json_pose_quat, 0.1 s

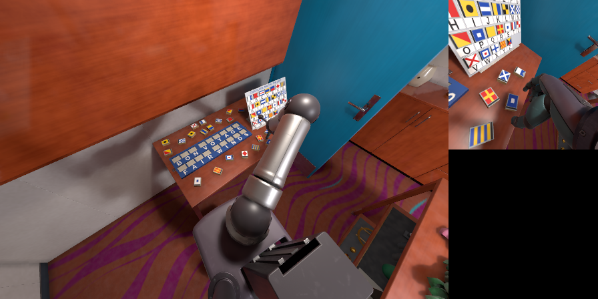R 457 -501 121, 13 3 -99, 23 -97 0, 44, tips 15 6 125, 15 87 126, 6 44 74, -10 40 66, -22 39 59. Base. Camera 6 115 900, 52 -29 -81, -48 -88 0
{"arm": {"position": [0.457, -0.501, 0.121], "rotation": [0.007, -0.991, -0.115, -0.066], "gripper": 0.044, "thumb": [0.015, 0.006, 0.125], "index": [0.015, 0.087, 0.126], "middle": [0.006, 0.044, 0.074], "ring": [-0.010, 0.040, 0.066], "little": [-0.022, 0.039, 0.059]}, "base": [0.000, 0.000, 0.000]}

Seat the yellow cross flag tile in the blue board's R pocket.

{"arm": {"position": [0.516, -0.496, 0.081], "rotation": [-0.005, -0.995, 0.063, -0.081], "thumb": [0.015, 0.007, 0.124], "index": [0.016, 0.087, 0.125]}}
